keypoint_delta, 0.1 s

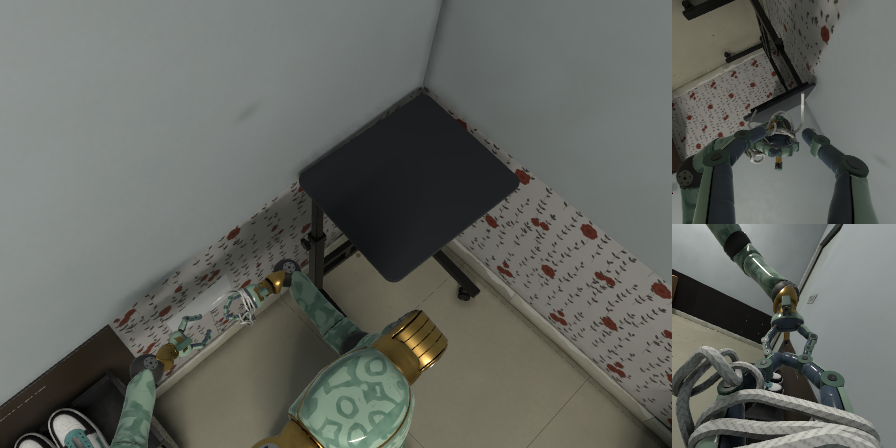R -190 1393 504, -74 -14 -66, -52 -50 70, 0, tips 0 -5 95, 0 2 94. L -245 1409 483, 53 45 72, -52 -50 70, 28, tips 0 20 97, 0 -19 97. Camera 2291, 3 88 47, 100 -4 0

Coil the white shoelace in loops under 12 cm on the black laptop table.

R500500500t500504498i500496498 L497500497t500500500i500500500
